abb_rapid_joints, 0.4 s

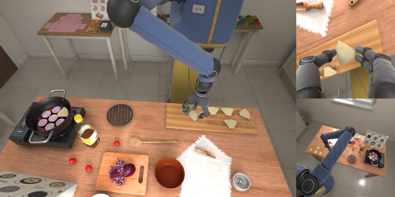R joints 103 15 -125 117 -57 -3 -59, 598 -2 113, 1 -2 -100, -40 -92 1, 54, tips 0 -38 176, 15 37 178, -15 39 178. Torso joints 908. Base. Camera 1222 -151 970, -63 -13 -77, -17 98 -3
MoveAbsJ [102.7,14.5,-125.3,116.9,-57.1,-3.2,-58.7], vmax, fine, tool0;
g_MoveTo 54.1;
Set_thumb [0.0,-38.5,176.2];
Set_index [15.2,36.9,177.7];
Set_middle [-15.2,39.4,177.9];
Set_torso [907.6];
Set_base [0.0,0.0,0.0];

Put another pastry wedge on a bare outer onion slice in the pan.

MoveAbsJ [105.8,24.3,-127.2,119.7,-58.6,-1.9,-48.4], vmax, fine, tool0;
g_MoveTo 39.1;
Set_thumb [0.0,-36.3,175.9];
Set_index [15.2,34.6,177.5];
Set_middle [-15.2,36.1,177.3];
Set_torso [906.0];
